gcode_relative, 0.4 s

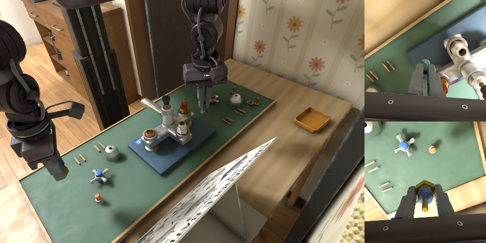R 494 -325 159, 0 0 -100, 97 -23 0, 29. L 536 81 166, 0 0 -100, -51 -86 0, 6. Base. Camera 934 -297 580, -60 45 -66, 62 78 -4

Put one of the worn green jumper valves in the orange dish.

T1 G91 G1 X0.0 Y0.0 Z0.0 A0.0 B0.0 C0.0 S1.4
T2 G91 G1 X39.4 Y84.1 Z-14.1 A-0.6 B-1.8 C11.5 S0.4
